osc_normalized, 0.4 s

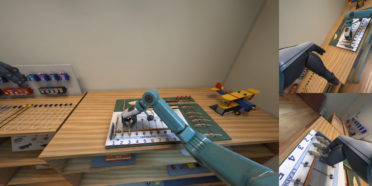R 531 -88 54, 1 4 -100, 40 92 4, 4, tips 15 33 124, 16 61 125, 7 43 74. L 478 257 368, 0 0 -100, -76 65 0, 96, tips 15 12 123, 21 -106 124, 4 -106 125. Base. Head -19 32. Camera 176 -29 488, 81 -27 -52, -32 -95 0

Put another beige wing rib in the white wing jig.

[-0.026, -0.114, 0.177, 0.000, 0.000, -0.097, 0.91, 0.000, 0.000, 0.000, 0.000, 0.000, 0.000, 0.000, 0.000, 0.000, 0.000, 0.000, 0.000, 0.000, 0.000, 0.000, -1.00, 0.000, 0.000, 0.000, 0.000, 0.000, 0.000, 0.000, 0.000, 0.000, 0.000, 0.000, 0.000, 0.000, 0.000]
